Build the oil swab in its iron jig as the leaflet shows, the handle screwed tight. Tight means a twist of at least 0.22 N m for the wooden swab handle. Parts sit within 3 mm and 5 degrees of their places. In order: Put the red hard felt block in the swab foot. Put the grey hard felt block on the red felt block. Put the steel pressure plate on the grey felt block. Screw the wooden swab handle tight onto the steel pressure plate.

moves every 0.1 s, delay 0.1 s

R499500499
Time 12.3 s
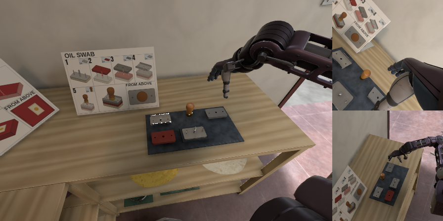C546 R545574349500600500471500596081t513490603i518589604m503590605r489590602l476588586e603540285

hold
Ri501500500r500491501l500498501
Rm501500500r500464495l502480506
Ri502500500m502500500r502446473l505455497
R499499500r502457456l506448473
Rr502480463l503468461
Rl502489471
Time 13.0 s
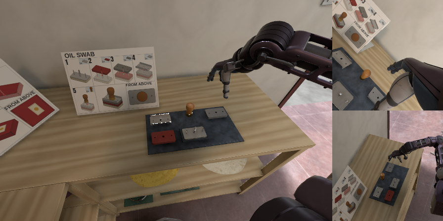C546 R545574349500600500471500596081t513490603i520589604m505590605r491536578l481543583e603540285

Rl500500486
Rt500501500i500499500m500499500r500500495l501500495
R494505498t500505501i500492501m500495500
R486512495500501500500
R476522493500502500500t500508501i500493501m500495500
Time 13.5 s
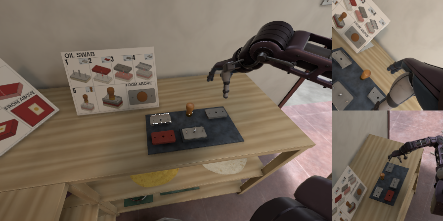C546 R544574349500600500471500596081t513491604i520586605m505588605r491533556l482532551e603540285

R467531491500502500500m500495500
R461538489500503500500i500499500m500495500
R460539488500503500500t500508501i500496500m500496500l500500499e478498528
R459539487500503500500t500501500i500501500m500499500
R460539488500503500500t500499500i500501500
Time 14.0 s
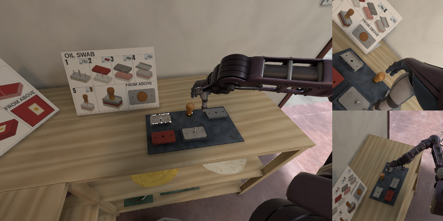C546 R528590345500600500475500597067t513500605i520579606m505580605r491533555l482532550e596538295

R460538488500503501500
R460538488500503501500
R460539488501504500500
R461538488501504500500e449512531
R466532490500503501500m500499500e455511523
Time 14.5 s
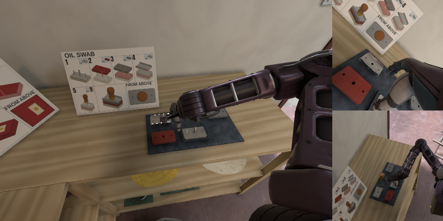C546 R508610339501600500481500598068t513499605i520580606m505580605r491533555l482532550e576541313

R475523492500503501500
R486513495
hold
hold
hold
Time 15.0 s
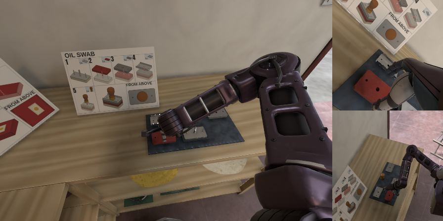C546 R497621336500600500485500599067t513499605i520580606m505579605r491533555l482532550e561546320

hold
hold
R499499498
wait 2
R499501499
R499508500
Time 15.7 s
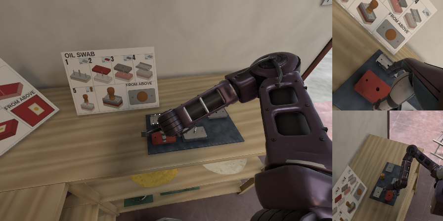C546 R497620336500600500485500599067t513499605i520580606m505579605r491533555l482532550e561546320

R500515500
R500518500
R500517499
R499513499
R499509499
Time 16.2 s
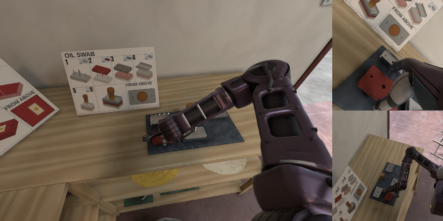C546 R497628336500600500485500599067t513499605i520580606m505579605r491533555l482532550e560550321

hold
hold
hold
Rt500503500i500496500m500495500
hold
Rt500503500m500495500
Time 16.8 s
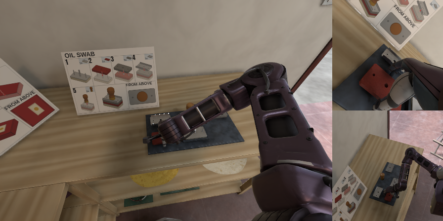C546 R497630336500600500485500599064t513501605i520578606m505577605r491533555l482532550e560552321

Rt500503500i500496500m500495500
Rt500503500m500495500
Ri500496500m500495500
Rt500503500i500496500m500495500
Rt500498500i500496500m501500500
Ri500496500m500501500
